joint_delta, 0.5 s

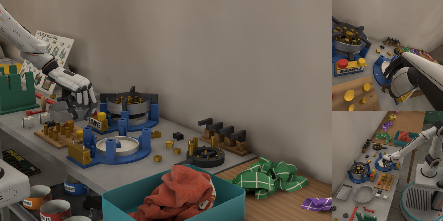R joints -30 -1 127 -69 68 93, 508 91 918, 5 -5 -100, 62 -78 7, 24, tips 21 43 177, 33 89 178, 9 89 178, -14 57 94, -30 55 85. Torso joints 437. Base. Camera -455 -1437 1513, 64 70 -31, 74 -68 -1

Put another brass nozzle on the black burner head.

R404547487515531563499t500500501i500499500m500500500r500500500l500500500
